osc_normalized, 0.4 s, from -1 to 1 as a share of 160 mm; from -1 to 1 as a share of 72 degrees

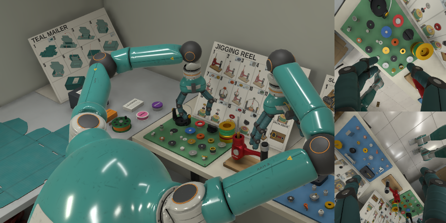R 482 -156 254, 1 0 -100, -90 43 0, 126, tips 0 -75 146, 12 74 147, -12 74 147. L 534 267 133, 0 0 -100, 79 -61 0, 63, tips 0 46 146, 12 -35 147, -12 -34 147. Base. Camera -536 -1011 1153, 51 69 -52, 77 -63 -8

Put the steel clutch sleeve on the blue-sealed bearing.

[0.000, 0.000, 0.000, 0.000, 0.000, 0.000, -1.00, 0.000, 0.000, 0.000, 0.000, 0.000, 0.000, 0.000, 0.000, 0.000, -0.084, 0.532, -0.212, 0.000, 0.000, 0.000, 0.47, 0.000, -0.088, 0.000, 0.000, 0.052, 0.001, 0.000, 0.046, 0.001, 0.000, 0.000, 0.000]
